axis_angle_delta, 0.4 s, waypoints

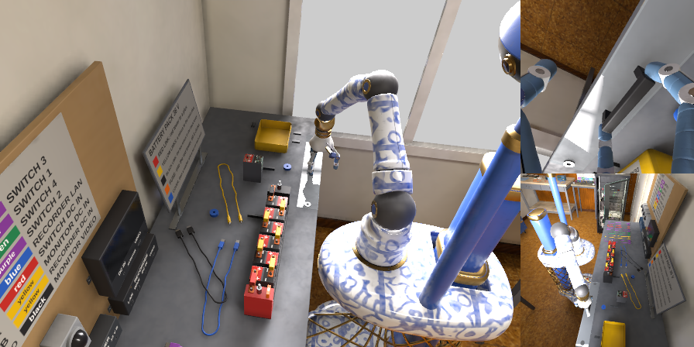R 254 -457 32, -1 0 -100, 100 -1 -1, 103, tips 0 -67 147, 50 25 149, -50 25 148. Base. Camera 304 771 1075, 11 -73 -67, -99 -16 2

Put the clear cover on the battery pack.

position: 0.0 0.0 4.4; gripper: 8.8; thumb: 0.0 0.0 0.0; index: -1.3 -0.2 0.0; middle: 1.3 -0.2 0.0
